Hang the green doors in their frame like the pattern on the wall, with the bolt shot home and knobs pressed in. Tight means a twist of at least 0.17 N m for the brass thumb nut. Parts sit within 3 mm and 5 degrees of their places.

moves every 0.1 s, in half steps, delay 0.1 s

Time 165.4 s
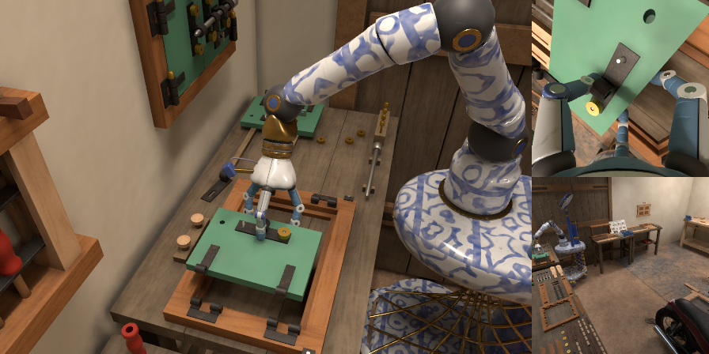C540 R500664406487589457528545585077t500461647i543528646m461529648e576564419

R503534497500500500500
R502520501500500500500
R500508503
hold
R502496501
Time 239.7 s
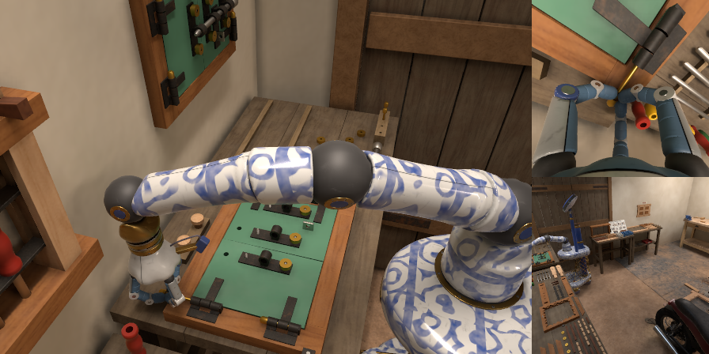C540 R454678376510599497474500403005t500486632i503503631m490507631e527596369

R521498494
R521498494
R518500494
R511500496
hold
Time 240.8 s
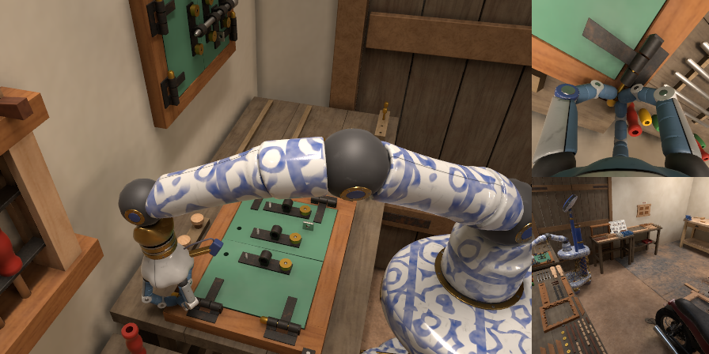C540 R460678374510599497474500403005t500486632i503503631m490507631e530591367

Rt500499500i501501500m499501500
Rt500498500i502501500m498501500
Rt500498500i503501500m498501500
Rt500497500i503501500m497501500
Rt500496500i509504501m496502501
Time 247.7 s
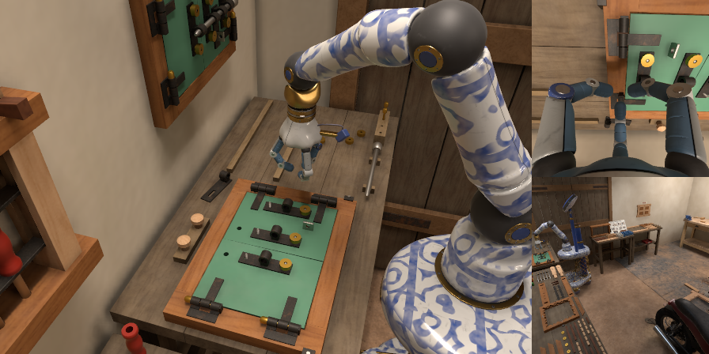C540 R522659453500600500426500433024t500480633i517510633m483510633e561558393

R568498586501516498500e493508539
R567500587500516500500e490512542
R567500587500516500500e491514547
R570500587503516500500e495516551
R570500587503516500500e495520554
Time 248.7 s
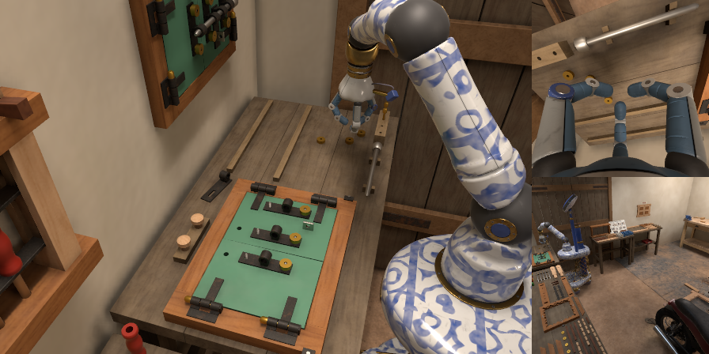C540 R558659497500600500410500456024t500480633i517510633m483510633e560567420

R567500587500516500500e511542573
R567500587502516501500e521544574
R570500587503516500500
R568500586503516500500
R565504583501516498500
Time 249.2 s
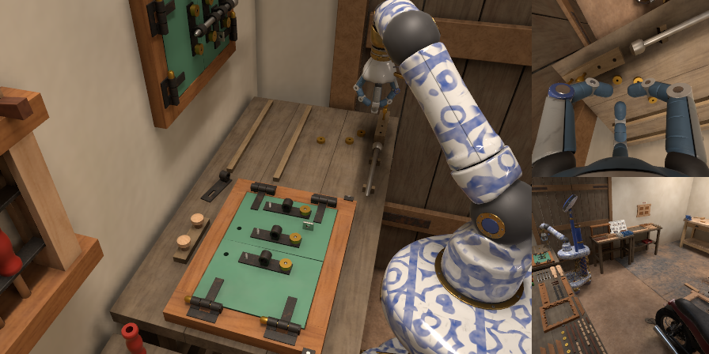C540 R576659520500600500405500470024t500480633i517510633m483510633e565578440

R553520567502514501500
R537534548502510501500
R520534526
R506530508
R500516500
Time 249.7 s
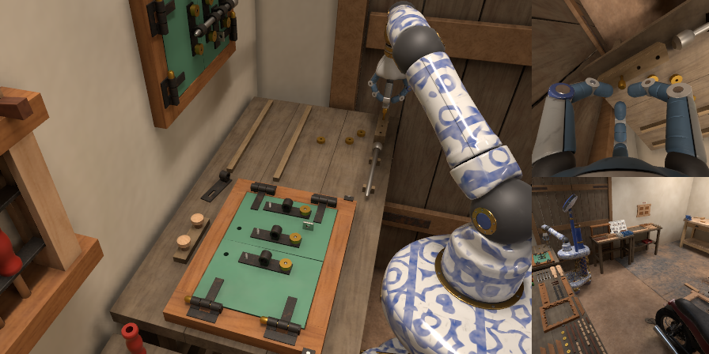C540 R587666534500600499402500479024t500480633i517510633m483510633e574591454

hold
hold
R498500499
hold
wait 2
R498512499
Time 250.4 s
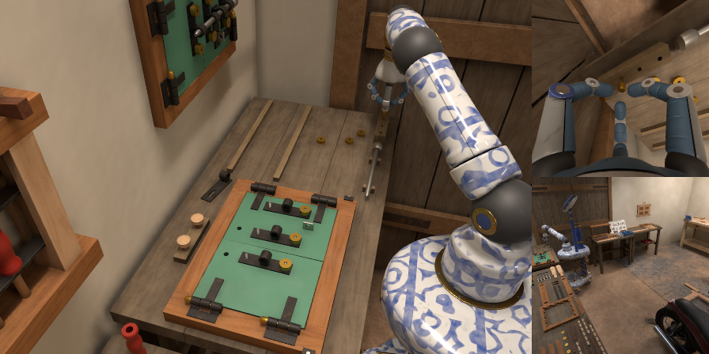C540 R587667534500600500402500479024t500480633i517510633m483510633e574591454

R498526499
R498528499
R498520499
R498512499
Re492506501
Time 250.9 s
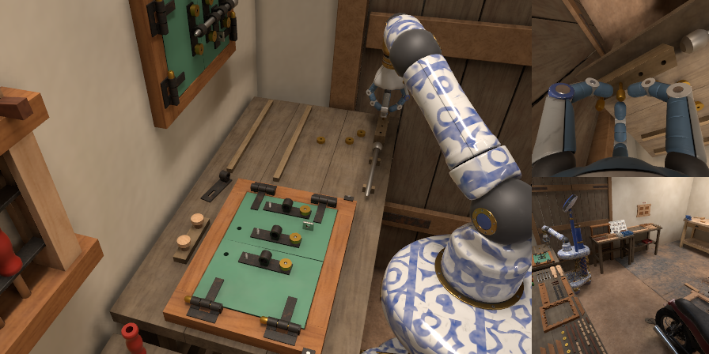C540 R586673533500600500402500479024t500480633i517510633m483510633e573593455

R500500500
hold
Rt500504500i497499500m503499500
Rt500506500i495497500m505497500
hold
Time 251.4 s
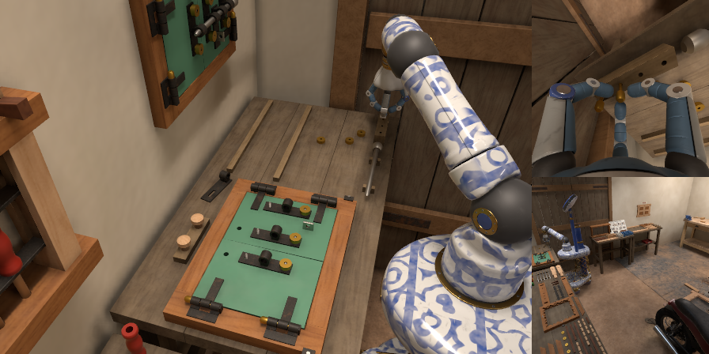C540 R586673533500600500402500479021t500482633i516509633m484509633e572593455

Rt500505500i495497500m505497500
Rt500504500i495497500m505497500
Rt500504500i495497500m505497500
Rt500501499i498499498m502499498
Rt500502497i495497495m505497495
Rt500503496i494497494m506497494
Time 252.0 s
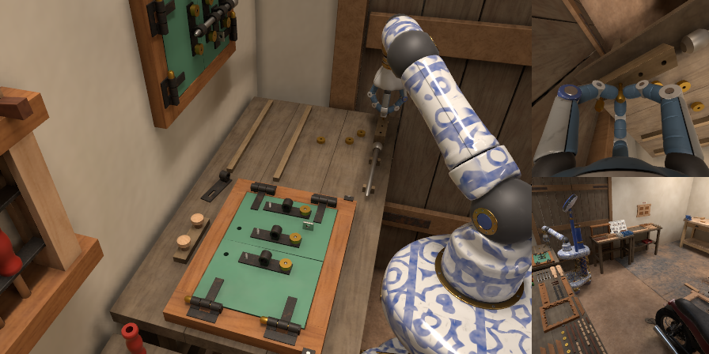C540 R586672533500600500402500479009t500487634i511506634m489506634e572593455

Ri495497496m505497496
hold
hold
R500478500
R500454500
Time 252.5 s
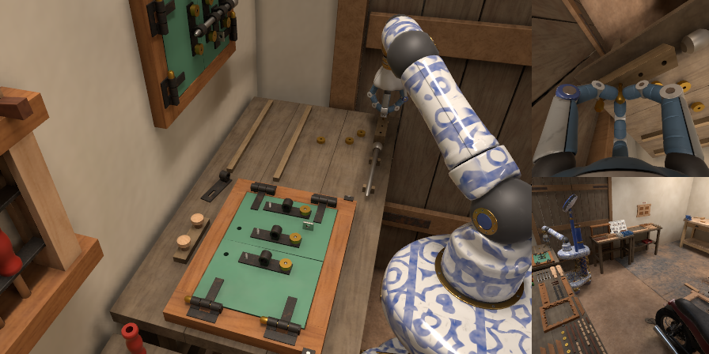C540 R586672533500600500402500479009t500487632i511506632m489506632e572593455

R500440500t500503499
R497436497i496498498m504498498
R489432480500498497500
R476434458498496496500
R461458429497494495500
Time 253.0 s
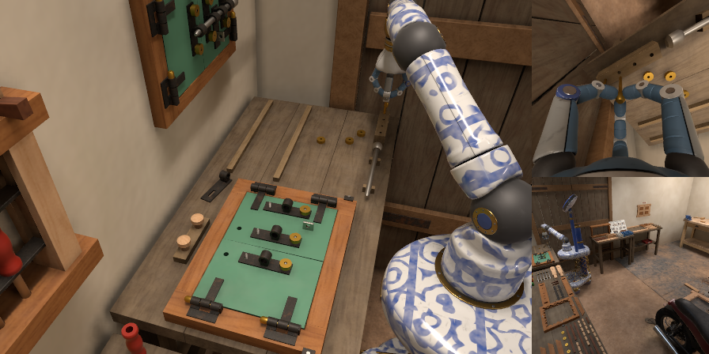C540 R585658532501600500402501478009t500487632i511506632m489506632e573587451

R450484411497492492500e446448422
R443496401496490489500e444454415
R442500399495490490500e454458415
R445500399495490490500
R443502401494490489500
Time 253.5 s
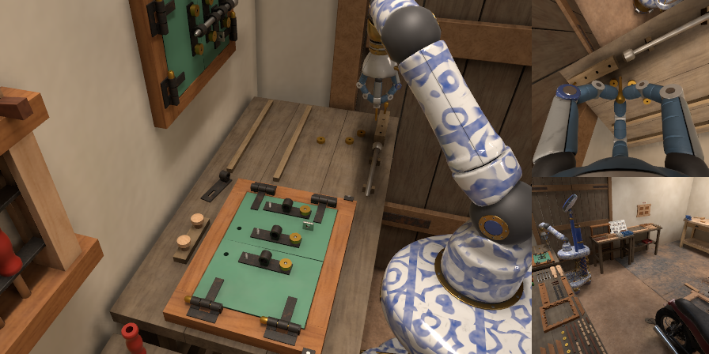C540 R573652509507600499404507471009t500487632i511506633m489506633e561573431

R443502401494490489500
R443500401494490489500
R445500399494492489500e488478426
R443500401492492491500e488482429
R445500402494490492500e495484432
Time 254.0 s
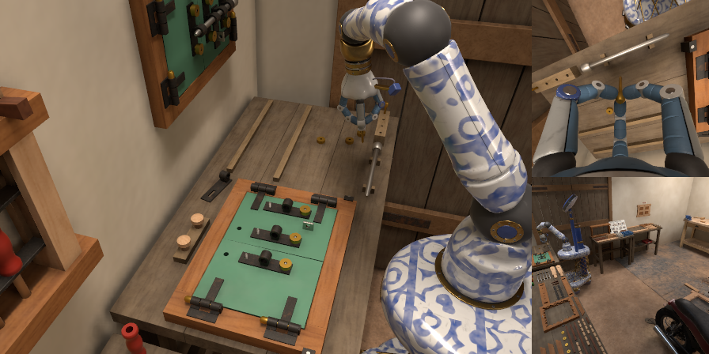C540 R556652480518598495409515462009t500487632i511506633m489506633e557563406

R443502401494490492500
R443502401492490491500
R445500402492492491500
R445500402494492492500e498496448
R445500402494492492500
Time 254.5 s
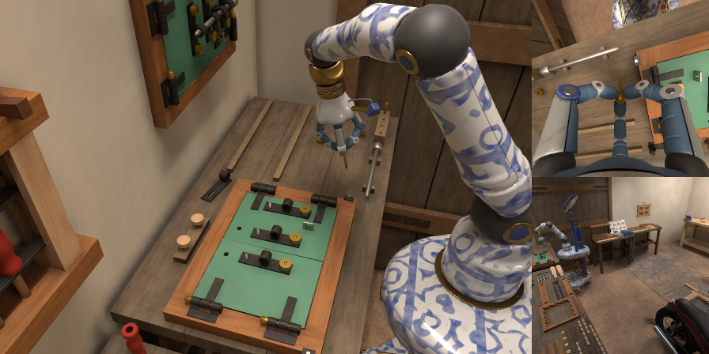C540 R543653457525597493413519454009t500487632i511506633m489506633e557560393

R445500402492490491500
R445500402492490491500
R445500402492492491500e490510460
R445500402494492492500e486514461
R445502402492492493500e483514464
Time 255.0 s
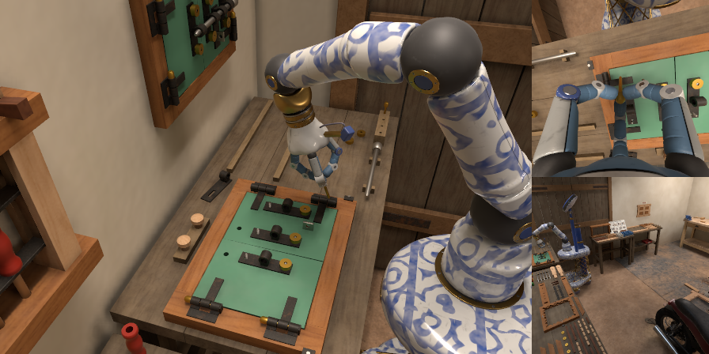C540 R528653430534594490419523446009t500487632i511506633m489506633e556561381

R445502402491492492500e481518467
R444500403491492492500e477522469
R444500403491492492500e477524469
R445500402491492492500e472526471
R445502402491492492500e471532472
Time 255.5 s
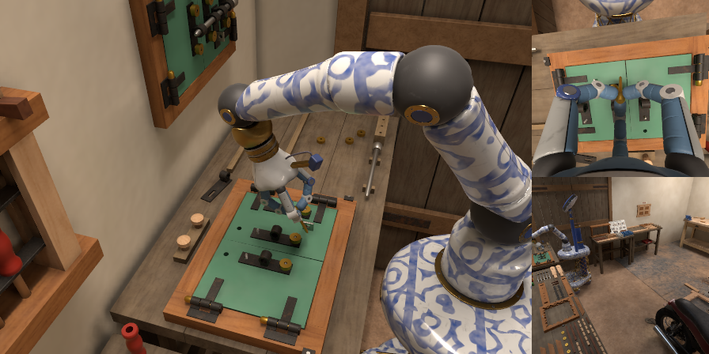C540 R514653404542590488426526438009t500487632i511506633m489506633e551566371

R444504403491492492500e468536472
R445508407492494493500e466540475
R458532426493496496500e466540481
R473560452494496498500e468542485
R484566478e474536491
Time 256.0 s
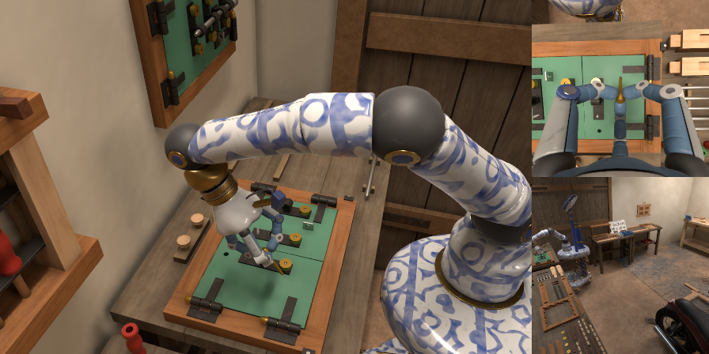C540 R500655380549586486432527432009t500487632i511506633m489506633e543575364

R490556494497500503500e481524494
R486538504501500508500
R479528509504500514500
R478520510506500518500
R479518509507500519500
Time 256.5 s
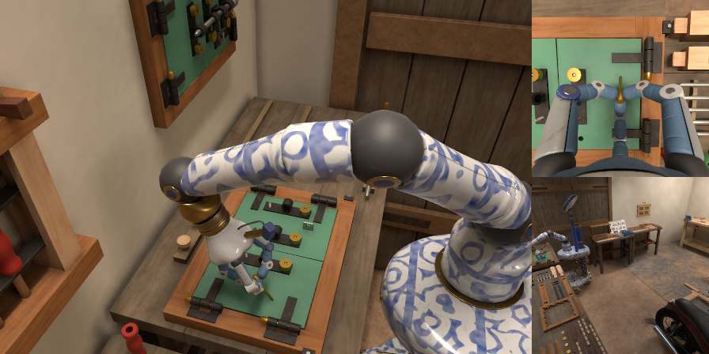C540 R495669378544589486432523431009t500488632i511506632m489506633e538581362

R483516507506500521500
R486514504506500521500
R492512503506500521500t500502499i497498498m505496495
R493512502507500522500
R495512503507500522500
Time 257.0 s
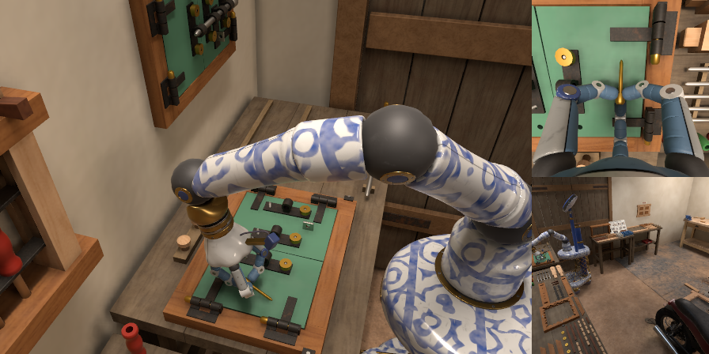C540 R491673379529595491428515432010t500488632i510506631m488507635e542578360

R496512502507500522500
R496512502507500519500i497499500m507496494
R497512500507500517500
R497512500505500515500i495498497m505498497
R497512500505500515500
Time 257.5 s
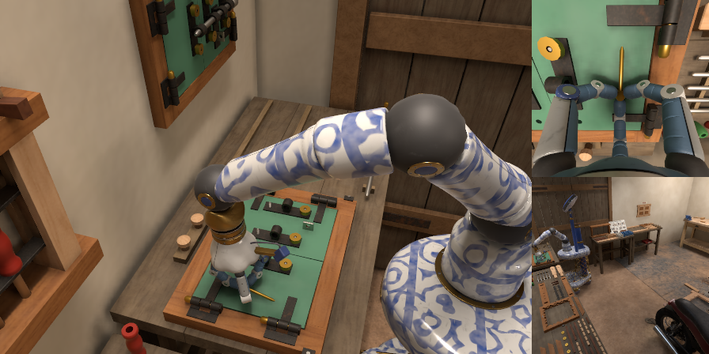C540 R489677380511599497426506433010t500487633i512507633m489505632e548573357

R499512502504500514500e515494489
R499510502502500513500
R499506502503500508500i496496497
hold
R500502500
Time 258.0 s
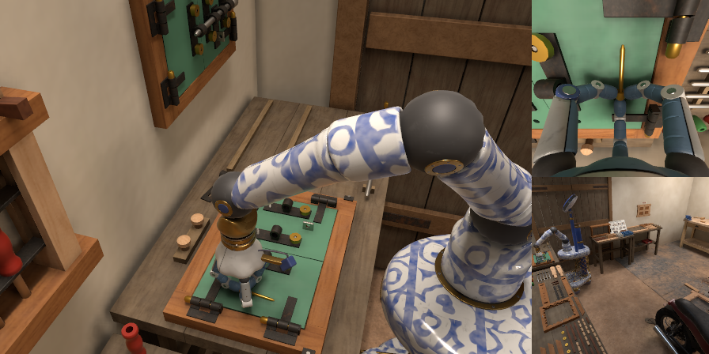C540 R488679380500600500426500433010t500487632i511508633m489506632e551571355

hold
R500502500498500499500t500502499i497497498m503499498
Rt500501499i499499499m501500499
Rt500499500i501500500m499500500
Rt500498500i501501500m499501500
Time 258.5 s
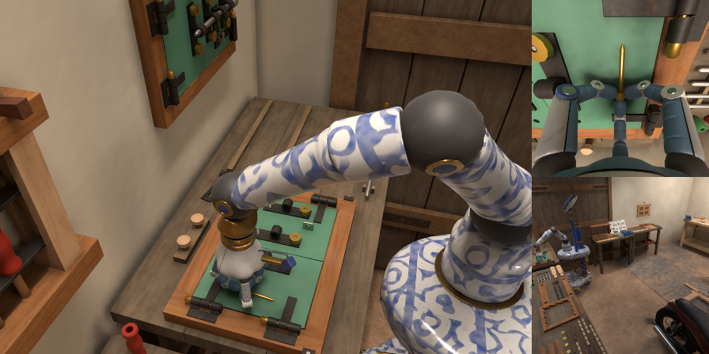C540 R488679380500600500426500433012t500486632i512508632m488506632e551571355

Rt500498500i502501500m498501500
Rt500497500i502501500m498501500
Rt500495500i504502500m496503500
Rm496503500
Rt500498500i503501500
Rm498501501
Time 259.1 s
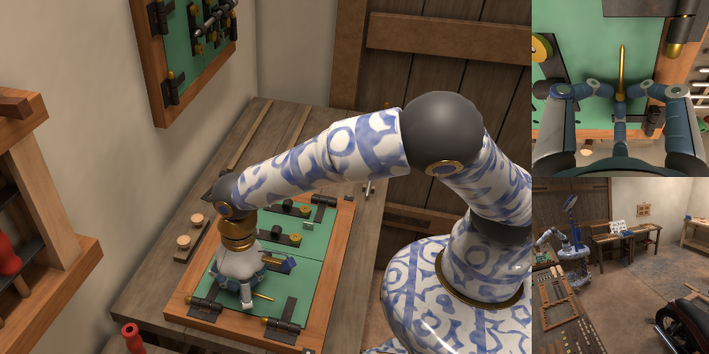C540 R488680380500600500426500433021t500481632i515510633m485508632e551571355

hold
hold
R500486500500494500500
R503472500500484500500
R507476498500466500500
R510492498500454500500
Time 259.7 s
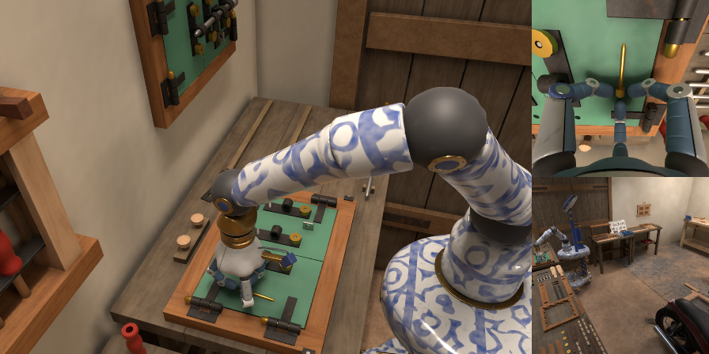C540 R488677380500600500430500429023t500480632i517510633m483509633e552570356

R507498498500454500500
R506498500500462500500
R504498498500472500500
R503500500500482500500e501500498
hold
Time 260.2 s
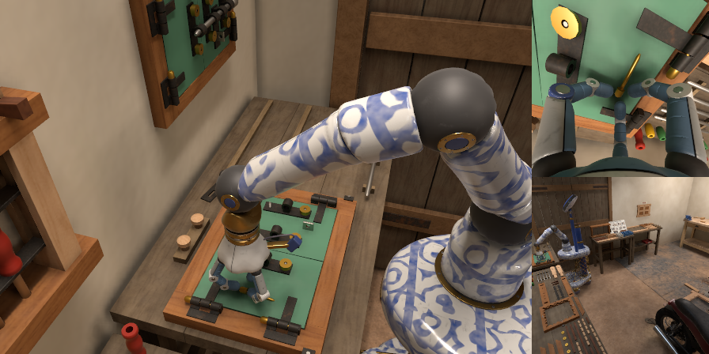C540 R490675380500600500459500409023t500480632i517510633m483509633e554567360

R501500498500498500500
hold
hold
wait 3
R503508497500496500500
R507516495500492500500
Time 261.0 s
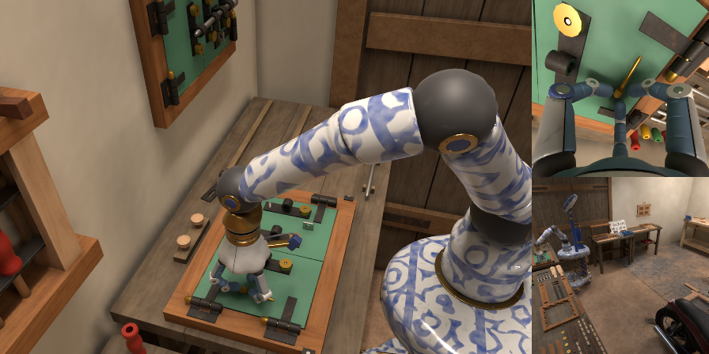C540 R490676380500600500463500407023t500480632i517510633m483509633e555567360

R505520497
R503518497
hold
R500502500
hold
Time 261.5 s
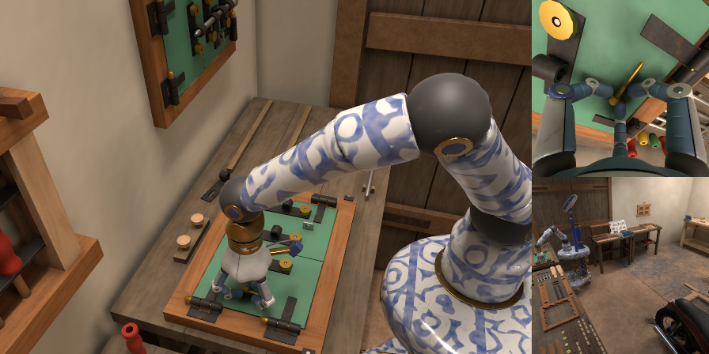C540 R491680379500600500466500406023t500480632i517510633m483509633e553568359

hold
Rt500503500i498498500m503499500
Rt500505500i496497500m505498500
Rt500505500
Rt500504500i495498500m505497500
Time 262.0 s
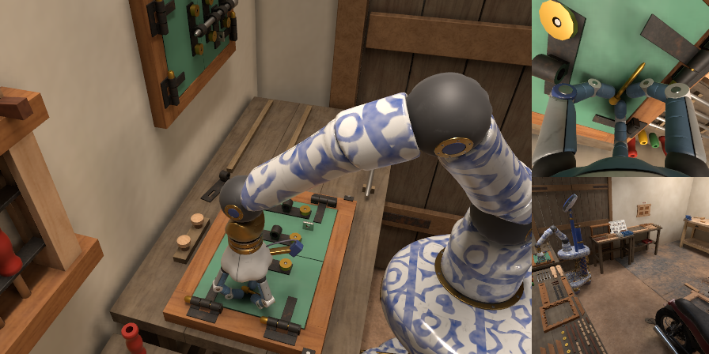C540 R491680379500600500466500406017t500484633i515508633m486509633e553568359

Rt500499500i495497500m500499500
hold
Ri495497500m499500499
Ri495497499
Ri495497499
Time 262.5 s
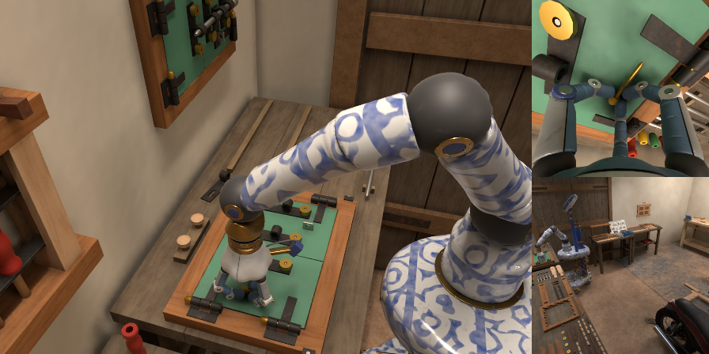C540 R491679379500600500466500406013t500483633i509506633m487508633e553568359

R500500500i497498499m501499499
Rt500503499i498498498m504497498
hold
Rt500503499
hold
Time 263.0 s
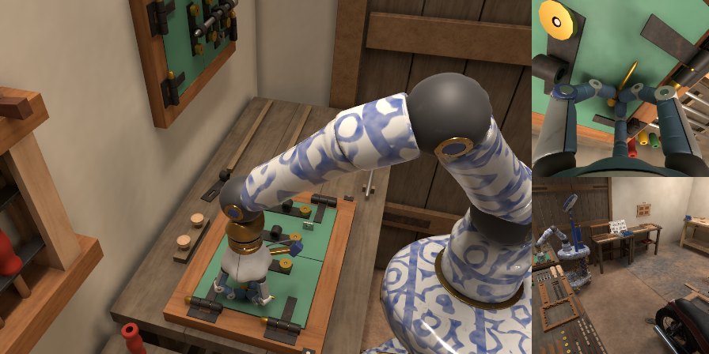C540 R491680379500600500466500406007t500484633i505503631m489507632e553568359

Rt500503499i499499500
Rm502498499
Ri498499499
R500496500m503498499
R499472502t500503498i498498499
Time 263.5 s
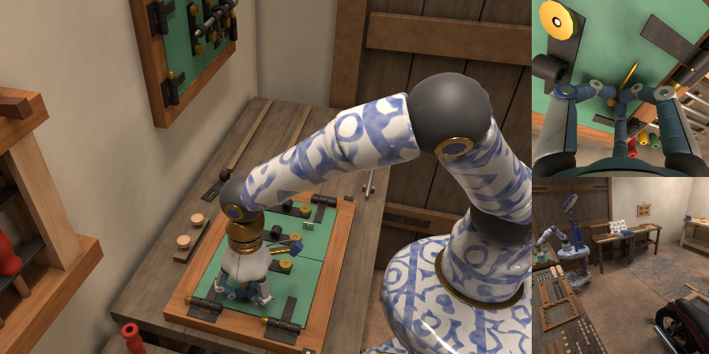C540 R491679379500600500466500406006t500485633i504503631m490507632e553568359

R498446506
R495432530500500497500
R488434556t500503498
R485458582498498499500t500504498i498498498m503497498e487498531
R483482596498498499500m502498498
